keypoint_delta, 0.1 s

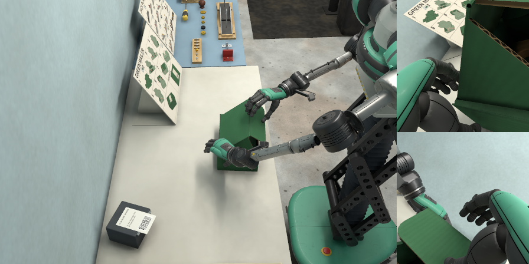R 184 1095 1224, -57 70 -43, -63 -71 -31, 66, tips 15 6 124, 21 87 125, 4 86 125, -12 88 121, -28 89 109. L 37 1214 1136, -22 93 31, 54 38 -75, 62, tips 15 -9 124, 21 -85 126, 4 -85 125, -12 -86 122, -28 -88 109. Base. Camera 2085, -3 69 72, 100 4 0

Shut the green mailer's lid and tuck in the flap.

R500500500502504502497497499t500499500i500500500m500499500r500500500l500501500 L504510501498499503502502496t500500500i500500500r500500500l500499500 B500500500
